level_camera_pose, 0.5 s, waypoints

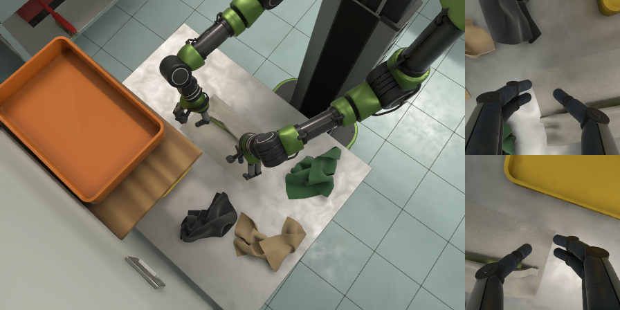R -143 1254 490, -20 97 -16, -93 -13 34, 33, tips 0 -25 145, 12 25 146, -12 25 146. L 33 1254 334, -14 97 -22, -46 13 88, 33, tips 0 26 146, 12 -25 146, -12 -25 147. Base. Camera 2141, 0 96 28, 100 0 0
R464813372480597484407487534033t500500500i500500500m500500500 L508813333486597478454513588033t500500500i500500500m500500500 B500500500

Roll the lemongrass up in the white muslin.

R461818370495600500421496562033 L506818329500600495429504570033
